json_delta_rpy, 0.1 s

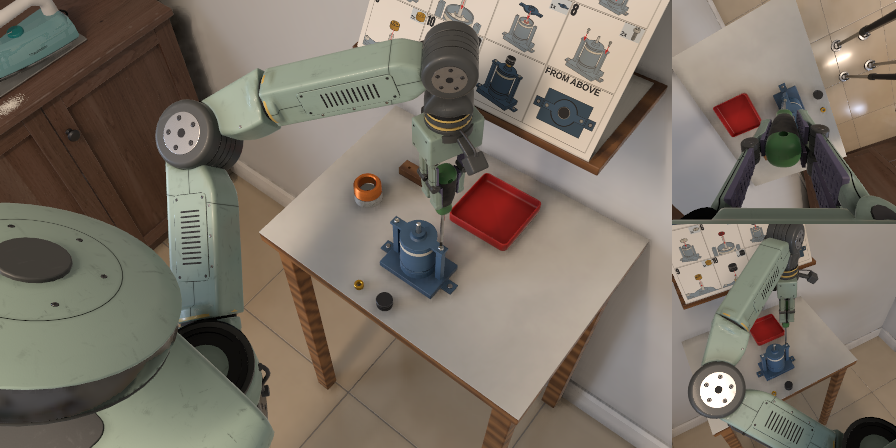R 664 -46 277, 1 0 -100, -91 41 -1, 31. Base. Camera 140 -396 1064, 38 45 -81, 66 -74 -10

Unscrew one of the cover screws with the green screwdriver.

{"arm": {"position": {"x": -0.2, "y": 0.4, "z": 0.0}, "rotation": {"roll": 0.0, "pitch": 0.0, "yaw": 12.2}, "grip": 0.01}}
